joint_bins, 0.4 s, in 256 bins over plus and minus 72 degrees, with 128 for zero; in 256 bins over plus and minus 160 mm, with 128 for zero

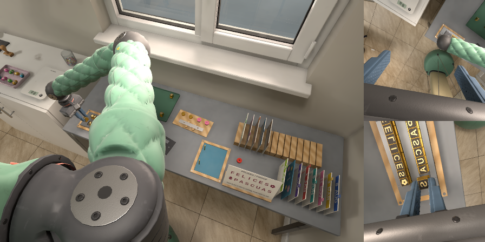R joints 75 -9 -122 74 86 -69 -164, 619 259 832, -7 -20 -98, -95 32 0, 15. L joints 114 69 -100 112 102 -98 44, 678 427 1415, 0 0 -100, 0 -100 0, 110. Torso joints 914. Base. Camera 46 -337 1783, 51 7 -85, 7 -100 -4

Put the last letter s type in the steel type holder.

127 127 128 127 127 128 127 0 128 128 128 128 128 128 128 255 128 128 128 128
